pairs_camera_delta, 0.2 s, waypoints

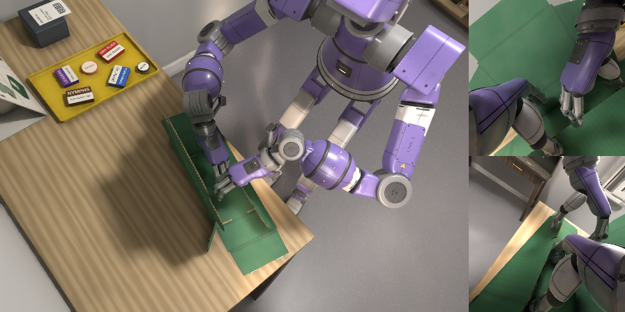R -57 27 1346, -13 50 86, 52 77 -37, 83, tips 15 -2 124, 21 96 126, 4 96 125, -13 97 122. L -8 83 1265, -31 54 78, 86 -20 48, 81, tips 15 0 125, 21 -96 125, 4 -96 125, -13 -97 122. Base. Camera 1201, 13 -49 -87

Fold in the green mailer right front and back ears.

R: position x=+0 y=+3 z=+11 rotation rx=+1.0 ry=+0.0 rz=-0.6 grip=+3 thumb thumb_x=-3 thumb_y=+1 thumb_z=+0 index index_x=+0 index_y=-1 index_z=+0 middle middle_x=+1 middle_y=+6 middle_z=+1 ring ring_x=+0 ring_y=+0 ring_z=+0 | L: position x=+11 y=-5 z=+1 rotation rx=+2.7 ry=+3.7 rz=-4.0 grip=+1 thumb thumb_x=+3 thumb_y=-1 thumb_z=+2 index index_x=+0 index_y=-3 index_z=+0 middle middle_x=+0 middle_y=-3 middle_z=+0 ring ring_x=+0 ring_y=-3 ring_z=+0 | base forward=+0 left=+0 turn_left=+0.0
